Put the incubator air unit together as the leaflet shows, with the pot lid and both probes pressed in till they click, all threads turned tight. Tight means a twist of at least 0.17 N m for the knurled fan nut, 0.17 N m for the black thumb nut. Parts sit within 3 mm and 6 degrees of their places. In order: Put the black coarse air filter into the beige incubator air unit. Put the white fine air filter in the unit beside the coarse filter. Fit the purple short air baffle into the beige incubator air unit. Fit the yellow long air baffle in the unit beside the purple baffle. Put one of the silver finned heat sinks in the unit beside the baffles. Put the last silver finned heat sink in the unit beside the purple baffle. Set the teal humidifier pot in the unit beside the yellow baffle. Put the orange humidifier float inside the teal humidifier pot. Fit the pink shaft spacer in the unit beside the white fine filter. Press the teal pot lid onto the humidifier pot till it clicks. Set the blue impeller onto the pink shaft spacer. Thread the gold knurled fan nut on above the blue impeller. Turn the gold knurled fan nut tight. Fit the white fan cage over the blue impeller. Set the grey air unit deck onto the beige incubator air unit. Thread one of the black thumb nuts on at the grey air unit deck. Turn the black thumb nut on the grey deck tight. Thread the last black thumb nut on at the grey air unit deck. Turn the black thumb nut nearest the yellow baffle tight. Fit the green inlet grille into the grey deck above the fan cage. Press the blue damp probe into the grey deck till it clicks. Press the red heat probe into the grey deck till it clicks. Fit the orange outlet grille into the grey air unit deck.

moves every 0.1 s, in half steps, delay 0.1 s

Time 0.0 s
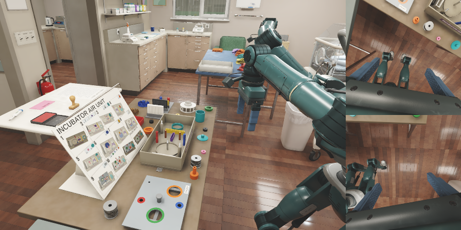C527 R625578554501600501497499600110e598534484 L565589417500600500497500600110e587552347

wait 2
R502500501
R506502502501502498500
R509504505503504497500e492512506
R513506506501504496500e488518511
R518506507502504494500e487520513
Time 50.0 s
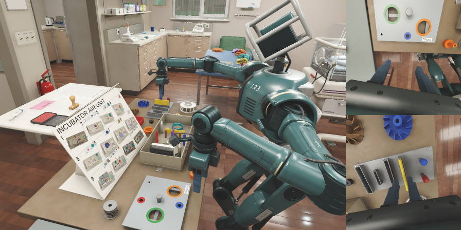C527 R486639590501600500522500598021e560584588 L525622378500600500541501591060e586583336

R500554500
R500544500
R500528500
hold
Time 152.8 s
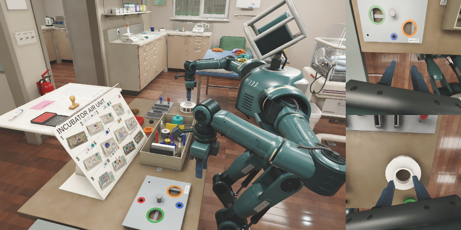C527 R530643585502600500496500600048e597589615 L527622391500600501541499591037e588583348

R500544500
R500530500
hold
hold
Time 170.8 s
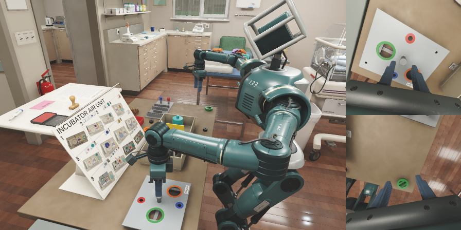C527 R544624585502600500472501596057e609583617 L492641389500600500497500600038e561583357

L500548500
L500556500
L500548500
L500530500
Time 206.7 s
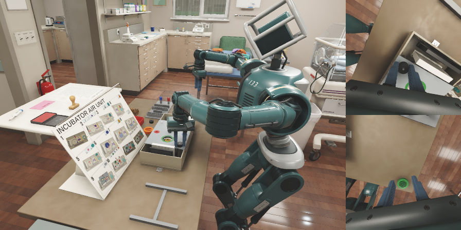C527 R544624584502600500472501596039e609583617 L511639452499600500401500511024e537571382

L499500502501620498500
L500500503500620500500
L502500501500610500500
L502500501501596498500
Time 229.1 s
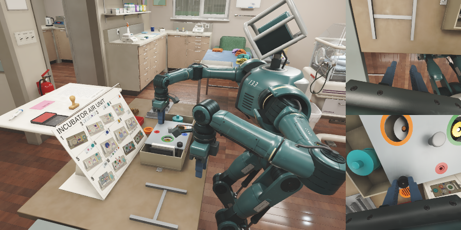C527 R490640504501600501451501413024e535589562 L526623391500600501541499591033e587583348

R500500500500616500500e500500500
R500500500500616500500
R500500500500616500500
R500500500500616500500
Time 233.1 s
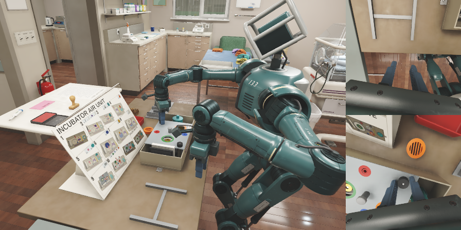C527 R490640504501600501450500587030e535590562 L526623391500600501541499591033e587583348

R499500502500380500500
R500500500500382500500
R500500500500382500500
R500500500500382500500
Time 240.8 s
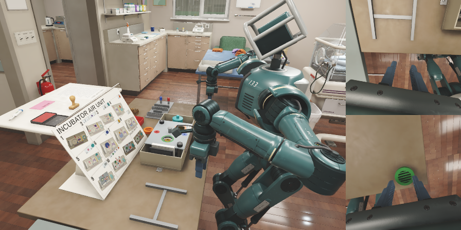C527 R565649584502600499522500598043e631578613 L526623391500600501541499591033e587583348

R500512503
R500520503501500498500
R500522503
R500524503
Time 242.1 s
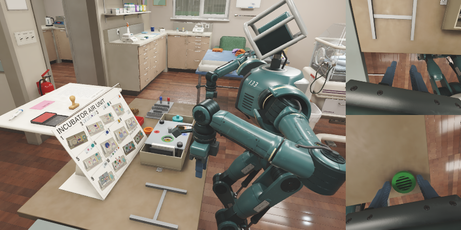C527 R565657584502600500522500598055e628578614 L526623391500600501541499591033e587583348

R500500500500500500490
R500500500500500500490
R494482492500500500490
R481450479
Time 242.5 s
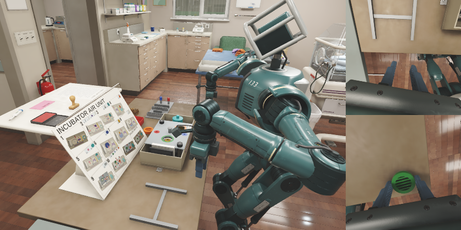C527 R565657584502600500522500598053e628578614 L526623391500600501541499591033e587583348

R461428460
R443424440
R432430425500502500500
R425434418
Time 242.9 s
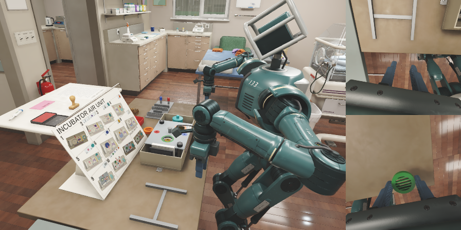C527 R556643575502600500522499598053e613584616 L527623391500600501541499591033e587583348

R425440415498502499500
R426444413e356512477
R428448412499502502500e361502460
R429448410e369498451 L500500500
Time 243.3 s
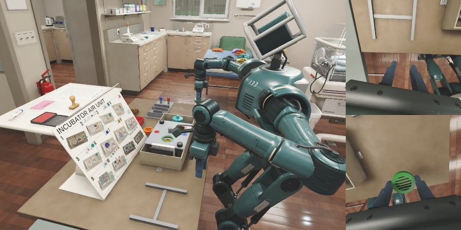C527 R540630557503600500523499597053e583588612 L526623391500600501541499591033e587583348

R432454407500502500500e375494441
R431456404500502500500e384472430 Le499506502
R434456398e399444424
R438458396e413440420
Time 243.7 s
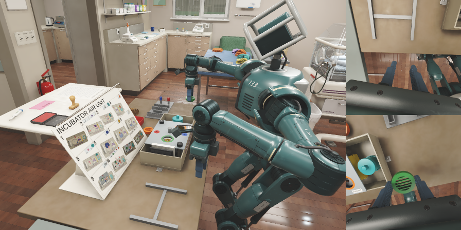C527 R525620538502600501525499597053e559582598 L526623391500600501541499591033e587583348

R442462395499502502500
R446468390e430454406
R450474388e440454401
R454478386499502502500e446464393
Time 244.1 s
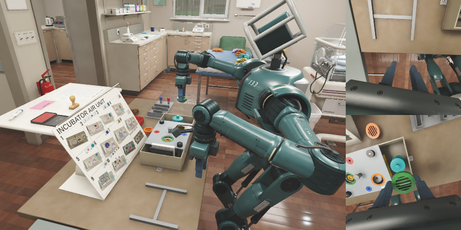C527 R513613516502600501526499597053e543572578 L526623391500600501541499591033e587583348

R458488382
R460496379
R465510380
R468528382500502500500
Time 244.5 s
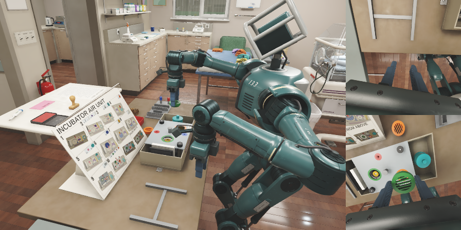C527 R504610491502600501527499596053e535569553 L526623391500600501541499591033e587583348

R474552393
R479576410
R484594435e496540439
R489604460499500502500
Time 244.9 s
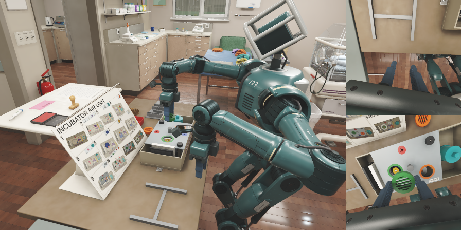C527 R499622470502600502528498596053e532575534 L526623391500600501541499591033e587583348

R494582482
R499544494
hold
hold
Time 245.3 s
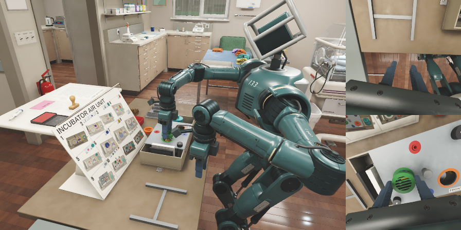C527 R498636466501600501528498596053e532581532 L526623391500600501541499591033e587583348

hold
R500508500
R500516500499500502500
R500518500
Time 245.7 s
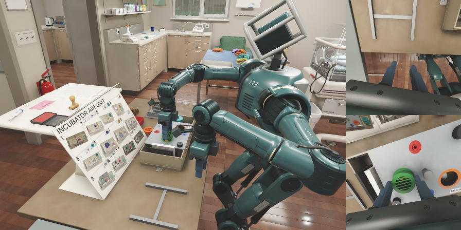C527 R498637466501600501528499596053e532582532 L526623391500600501541499591033e587583348

R499514502
hold
hold
R500500500
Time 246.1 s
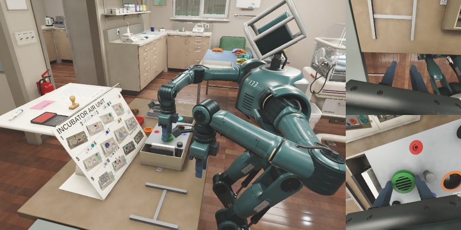C527 R498639467501600501528499596053e532583533 L526623391500600501541499591033e587583348

hold
hold
R500504500
R500508500
R500508500
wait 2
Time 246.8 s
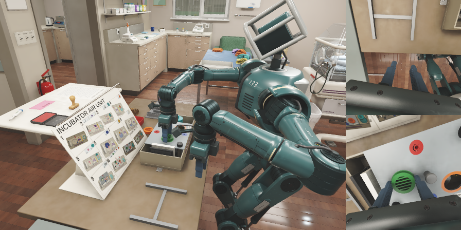C527 R498640467501600501528499596053e532583532 L527623391500600501541499591033e587583348

R500502500500500500510
R500502500500500500507
hold
hold
R500490500
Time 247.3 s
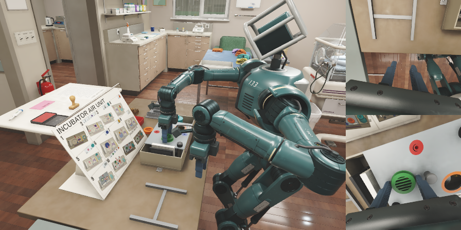C527 R498641467501600501528499596060e532583532 L526623391500600501541499591033e587583348

R500474500
R499446504
R500416513
R496400533500498500500e504444527
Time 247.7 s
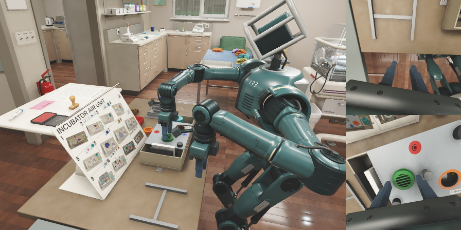C527 R498633467501600501528499596060e532578533 L526623391500600501541499591033e587583348

R494400557500496500500
R491416580500494500500
R488438599500494500500
R488458612501492498500
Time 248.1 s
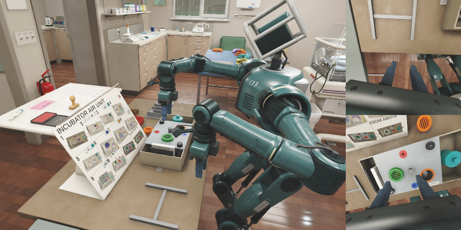C527 R496613480500600500525500597060e533570546 L526623391500600501541499591033e587583348

R487476619501492498500e519494593
R487490622501492498500e523498592
R486498623500492500500e527502590
R487506622500492500500
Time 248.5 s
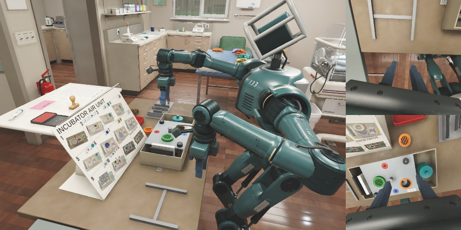C527 R494609505501600501519499598060e538569566 L527623391500600501541499591033e587583348

R487514622500492500500
R487520619501492498500
R486522621501492498500
R487524619502492501500e538512560
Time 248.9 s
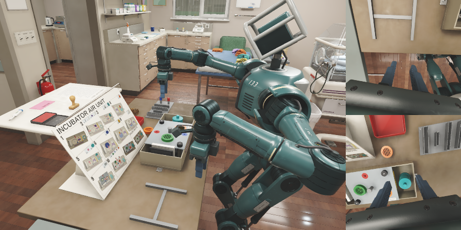C527 R491612530502600500513500599060e545573581 L526623391500600501541499591033e587583348

R489528620502492501500e541512557
R487532619500492500500e537516549
R486536618501494498500e534520541
R487538616502494501500e530518536
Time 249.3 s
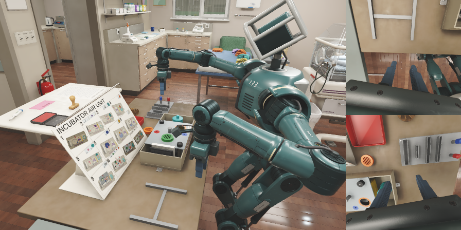C527 R489618555502600500508500600060e553577592 L526623391500600501541499591033e587583348

R488538615502492501500e527518530
R487540616500492500500e526516525
R488542615500492500500
R488546615502492501500
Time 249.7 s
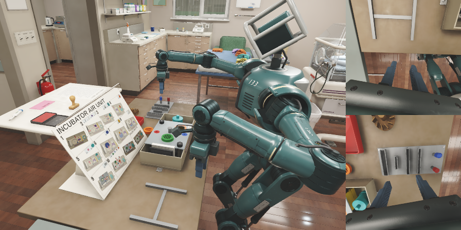C527 R487626580502600500502500600060e558580597 L526623391500600501541499591033e587583348

R488548612503492500500
R490550600500494500500
R491546580500494500500
R494532552502496501500
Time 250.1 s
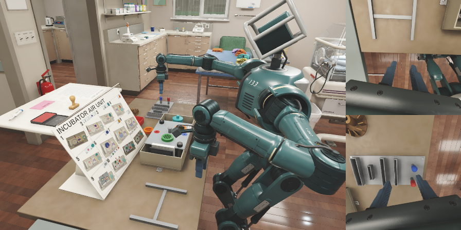C527 R485636602502600499497501600060e558584597 L526623391500600501541499591033e587583348

R496514523
hold
R498500499
hold
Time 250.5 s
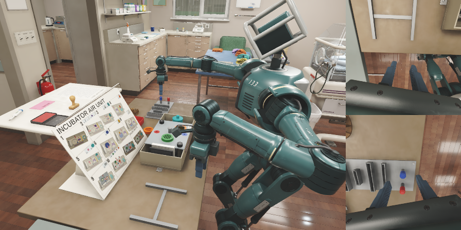C527 R484639607502600500496500600060e557585597 L526623391500600501541499591033e587583348

R498506499500500500474
R498518499
R498528499
R498534499
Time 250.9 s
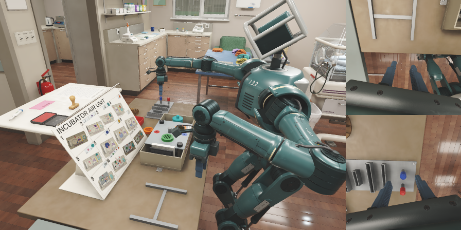C527 R484642606502600500496500600047e557587596 L526623391500600501541499591033e587583348

R498536499
R498542499
R498534499
R500518500
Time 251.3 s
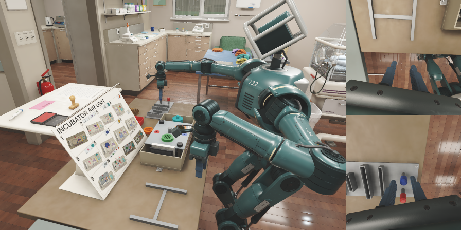C527 R484650606502600500496500600034e557590596 L526623391500600501541499591033e587583348

hold
hold
R500500500500500500466
hold
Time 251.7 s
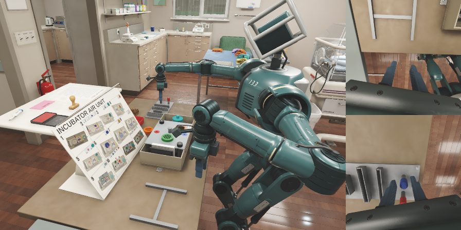C527 R484651606502600500496500600030e557590596 L526623391500600501541499591033e587583348

hold
hold
hold
hold
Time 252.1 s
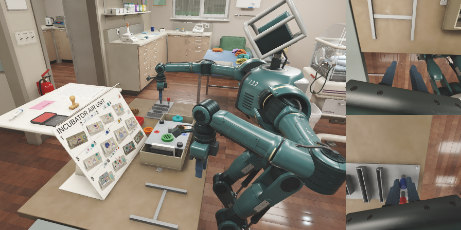C527 R484651606502600500496500600016e557590596 L526623391500600501541499591033e587583348

R500486500
R500460500e505476504
R505440481
R515438447
R522448417
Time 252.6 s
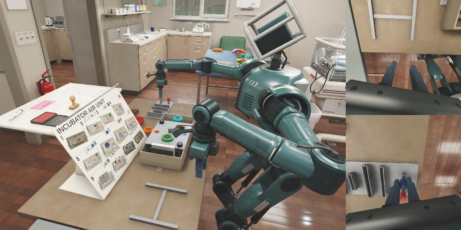C527 R484642603501600500496500600016e559585598 L527623391500600501541499591033e587583348

R529460396
R533470385e509484508
R533476379
R533480379
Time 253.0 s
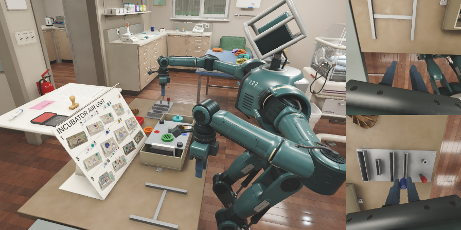C527 R490634582501600501496499600016e561582600 L526623391500600501541499591033e587583348

R534482377
R534484377
R533486379
R531488378e464488465
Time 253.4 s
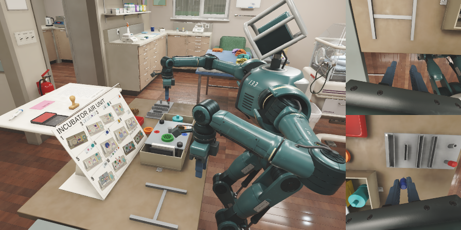C527 R497630556501600501496499600016e557582596 L526623391500600501541499591033e587583348

R533488379 Le503500500
R533488379
R533490379
R534496377
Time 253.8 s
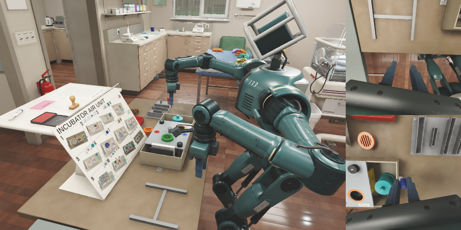C527 R504628531501600501496499600016e548579587 L526623391500600501541499591033e587583348

R533494379
R533496379
R533498379
R533502379
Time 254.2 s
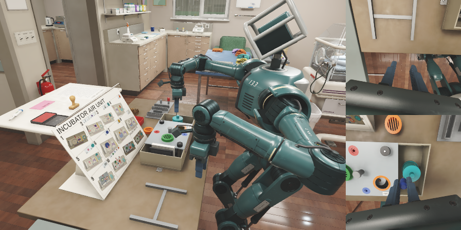C527 R510627506501600502496498600016e538578570 L527623391500600501541499591033e587583348

R533506379
R528514391
R523524413
R516524446e491508454
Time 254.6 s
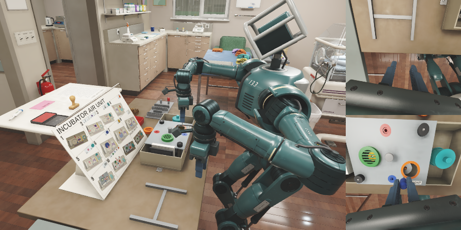C527 R517629481501600502496498600016e533579551 L526623391500600501541499591033e587583348

R506514477e497500479
hold
R499500502
hold
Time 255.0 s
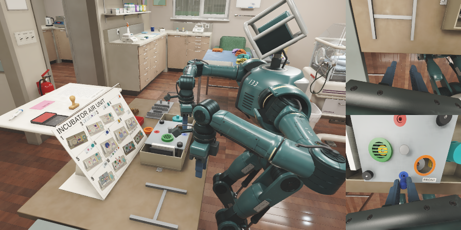C527 R518632477501600501496499600016e532580549 L526623391500600501541499591033e587582348

hold
R500512500
R502524501
R502528501499500502500
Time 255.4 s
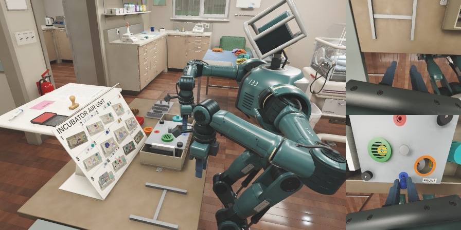C527 R518634477501600501496499600016e532581549 L526623391500600501541499591033e587582348

R500524500
R500514500
R500508500
hold
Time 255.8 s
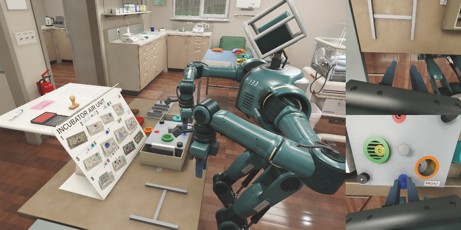C527 R518637477500600501496499600016e532582550 L527623391500600501541499591033e587582348

hold
R500514500
R500524500
R500528500
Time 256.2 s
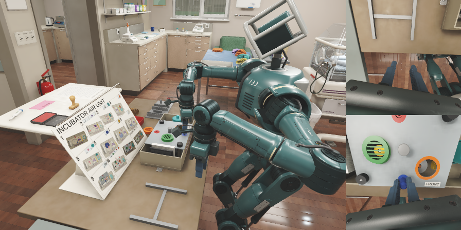C527 R518638477500600501496499600016e532583550 L527623391500600501541499591033e587582348

R500532500
R500530500
hold
R500516500
R500512500
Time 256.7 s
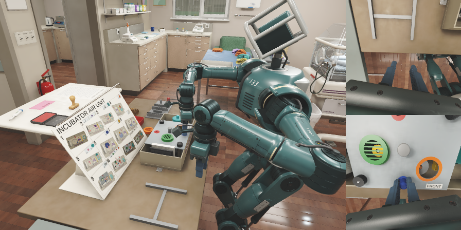C527 R518640477500600501496499600016e532584550 L527623391500600501541499591033e587582348

R500506500
R500502500
hold
hold
R500500500500500500517
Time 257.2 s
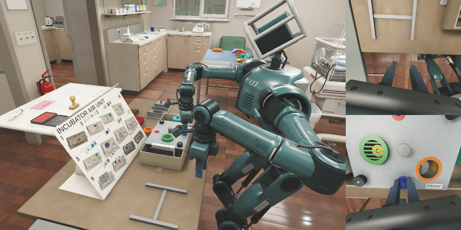C527 R518640477500600501496499600016e532584550 L527623391500600501541499591033e587583348

hold
hold
hold
R500486500
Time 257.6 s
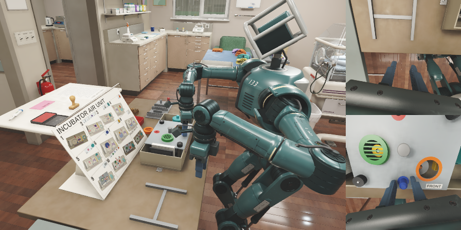C527 R518640477500600501496499600033e532584550 L526623391500600501541499591033e587582348

R500462500
R497440513
R493428536e507458526
R489430566e513460553
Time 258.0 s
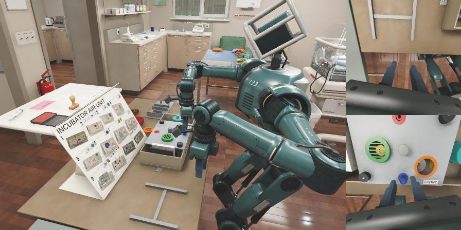C527 R518631479500600501496499600033e533579552 L526623391500600501541499591033e587583348

R483448595e523474582
R480470616
R479486623501500498500
R480496621
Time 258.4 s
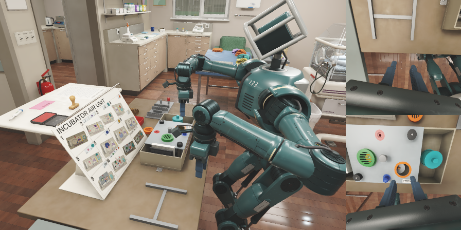C527 R514621499500600500496500600033e539576571 L526623391500600501541499591033e587583348

R480502621
R479508623
R480510621e555508574
R479514623e558506568
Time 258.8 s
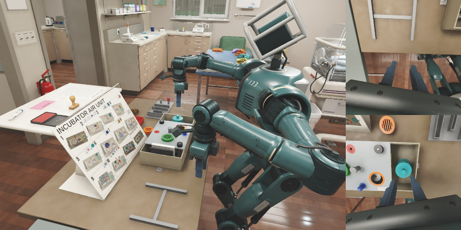C527 R510622525501600500496500600033e550578589 L526623391500600501541499591033e587583348

R479514620
R479518623
R479520620
R480522621
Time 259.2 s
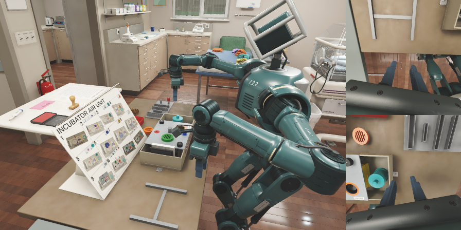C527 R506625550501600500496500600033e562581600 L526623391500600501541499591033e587583348

R479524620
R479526620e535506524
R479528620e533504520
R480528621e524506515
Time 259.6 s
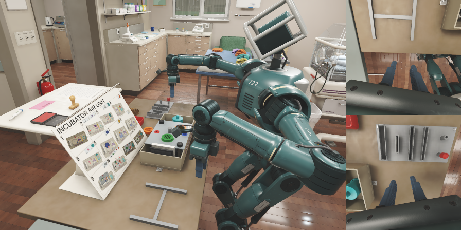C527 R502630575502600500496500600033e570583606 L526623391500600501541499591033e587583348

R480532618e514510509
R483532605e506508502
R485534584
R490526556
